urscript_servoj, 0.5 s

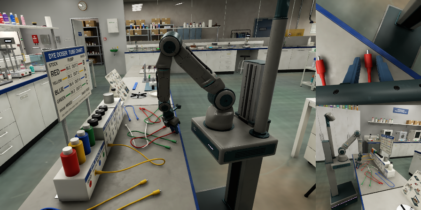R joints 6 39 -24 142 -13 16 139, 255 -182 16, -34 -18 -92, -46 89 0, 31. Torso joints 554. Base. Camera 581 835 599, -20 -91 -35, -97 22 -3
servoj([0.0990, 0.6741, -0.4158, 2.4722, -0.2238, 0.2859, 2.4250])
rq_move(184)
set_torso([0.554])
set_base([0.000, 0.000, 0.0000])

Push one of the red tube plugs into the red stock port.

servoj([0.0983, 0.6714, -0.4175, 2.4741, -0.2241, 0.2863, 2.4242])
rq_move(255)
set_base([0.000, 0.000, -0.0002])
